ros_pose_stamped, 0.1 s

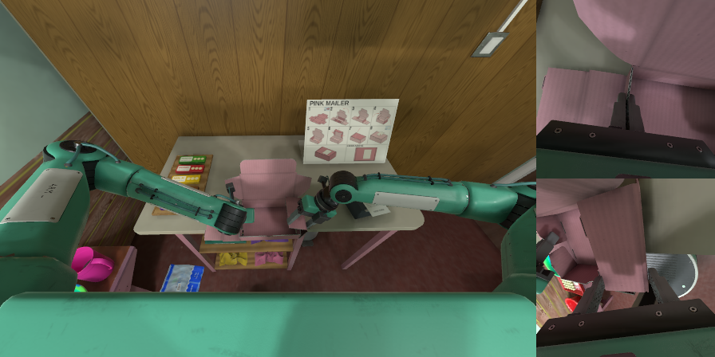R 414 -110 931, -8 46 -88, 4 -88 -47, 68. L 469 102 892, 52 1 -85, 2 -100 0, 2. Base. Head 0 50. Camera 132 -1 1507, 64 0 -77, 0 -100 0
right_pose: {position: {x: 0.4138, y: -0.1098, z: 0.9305}, orientation: {x: -0.970, y: -0.029, z: 0.033, w: 0.240}}
right_gripper: {position: 0.0681}
left_pose: {position: {x: 0.4690, y: 0.1022, z: 0.8916}, orientation: {x: -0.962, y: -0.009, z: -0.272, w: 0.002}}
left_gripper: {position: 0.0018}
base: {forward: 0.0000, left: 0.0000, turn_left: 0.000}
head: {pan: 0.001, tilt: 0.871}

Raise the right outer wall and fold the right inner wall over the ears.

right_pose: {position: {x: 0.4131, y: -0.1092, z: 0.9293}, orientation: {x: -0.967, y: -0.027, z: 0.033, w: 0.250}}
left_pose: {position: {x: 0.4690, y: 0.1021, z: 0.8915}, orientation: {x: -0.962, y: -0.009, z: -0.272, w: 0.003}}
left_gripper: {position: 0.0000}
base: {forward: 0.0001, left: 0.0000, turn_left: 0.000}
